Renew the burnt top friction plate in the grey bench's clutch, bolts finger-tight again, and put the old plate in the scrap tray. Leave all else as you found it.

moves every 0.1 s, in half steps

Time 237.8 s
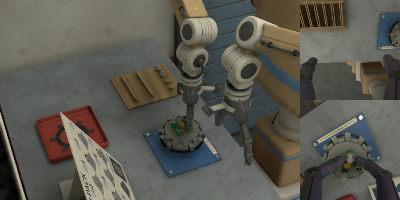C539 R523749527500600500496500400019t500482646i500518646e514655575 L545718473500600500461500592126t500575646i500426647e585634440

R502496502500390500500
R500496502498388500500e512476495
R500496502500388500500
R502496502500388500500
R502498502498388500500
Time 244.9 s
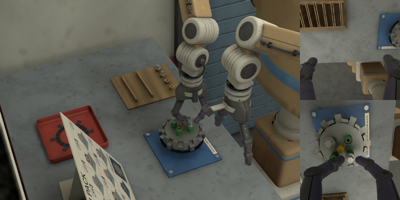C539 R523749526500600500594500535020t500481646i500518647e522644571 L545718473500600500461500592126t500575646i500426647e585634440

R502498504498390500500
R500496504500388500500e498502500
R500496502500390500500e494508500
R502498502500388500500
R502498502500390500500e500504498
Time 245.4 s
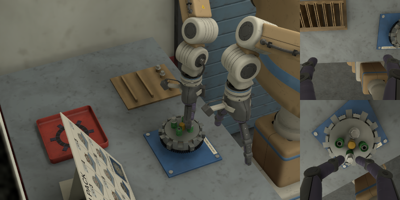C539 R522749527500600500526500597020t500481646i500518647e522643571 L545718473500600500461500592126t500575646i500426647e585634440

R502498502500388500500e494508502
R502498504498388500500e496506502
R502498502498386500500
R500498502500388500500e500502498
R500496502500392500500t500505500i500494500
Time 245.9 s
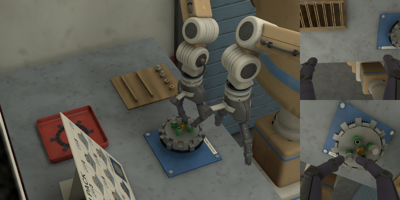C539 R523749527500600500421500561020t500481646i500518647e522644571 L545718473500600500461500592126t500575646i500426647e585634440

R502498502500402500500e498504500
R502500504500418500500e492510502
R500500504500454500500t500505500i500494499
Rt500505500i500494499
Rt500499500i500497500
